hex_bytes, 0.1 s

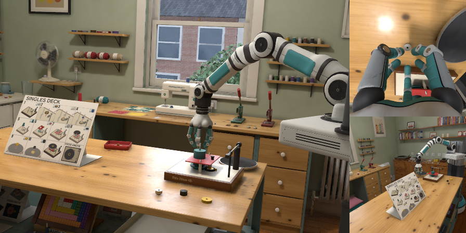R 145 450 1812, 1 100 -1, 36 -1 -93, 37, tips 0 -26 147, 25 -8 147, 16 22 147, -16 21 146, -25 -8 147. Base. Camera 538, 1 17 98, 100 -5 0

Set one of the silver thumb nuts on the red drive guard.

800800800800800800C46800800800800800800800800800800800800800800800800800800
